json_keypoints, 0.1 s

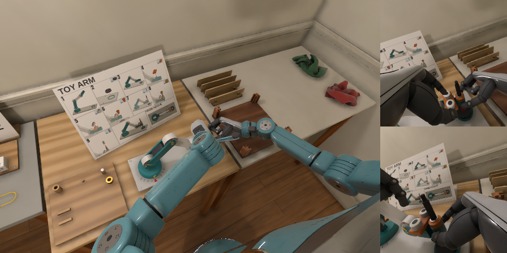R 532 -95 73, 0 87 -49, 100 -1 0, 11, tips 15 28 124, 15 63 125, 7 45 63. L 493 -50 152, 6 -43 -90, -100 -5 -5, 22, tips 15 -22 125, 15 -73 126, 6 -43 74. Base. Camera 181 235 771, 49 -33 -81, -47 -88 7
{"right": {"points": [531.2, -199.8, 132.2, 516.2, -95.1, 73.3, 547.5, -95.3, 73.2], "thumb": [15.0, 27.6, 124.5], "index": [15.2, 62.9, 125.3], "middle": [6.9, 44.9, 62.7]}, "left": {"points": [485.5, 1.8, 259.7, 472.4, -51.4, 150.9, 513.8, -49.3, 152.9], "thumb": [14.9, -21.6, 124.5], "index": [14.9, -72.9, 125.6], "middle": [6.2, -43.4, 73.8]}, "base": [0.0, 0.0, 0.000]}

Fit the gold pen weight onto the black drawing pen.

{"right": {"points": [531.2, -199.5, 132.4, 521.8, -95.0, 73.5, 541.8, -95.1, 73.4], "thumb": [16.1, 41.5, 120.3], "index": [17.3, 50.4, 121.3], "middle": [6.9, 44.9, 62.6]}, "left": {"points": [439.4, 31.8, 250.8, 429.8, -22.4, 142.1, 471.4, -16.7, 143.7], "thumb": [15.0, -22.2, 124.5], "index": [14.8, -72.8, 125.6], "middle": [6.1, -43.5, 74.1]}, "base": [0.0, -0.1, 0.000]}
